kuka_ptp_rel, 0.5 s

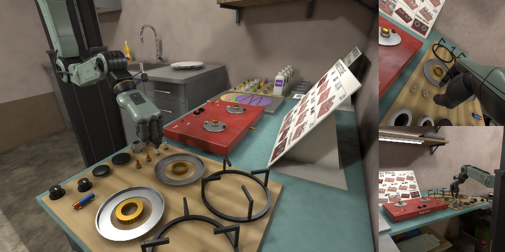R joints -34 -5 109 -2 -67 3, 460 268 74, 0 0 -100, 86 51 0, 14, tips 19 31 149, 21 76 150, 8 52 90, -14 49 79. Torso joints 755. Base. Camera 1005 258 373, -88 21 -43, 26 97 -4

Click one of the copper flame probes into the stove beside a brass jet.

PTP_REL {A1 4.04, A2 -0.38, A3 -0.17, A4 5.08, A5 0.40, A6 -8.30}
GRIP(8.5)
SET_thumb({thumb_x 0.1, thumb_y 2.9, thumb_z 0.5})
SET_index({index_x 0.0, index_y 3.6, index_z 0.6})
SET_middle({middle_x -0.9, middle_y 0.6, middle_z 0.5})
SET_ring({ring_x 0.0, ring_y -1.1, ring_z 1.0})
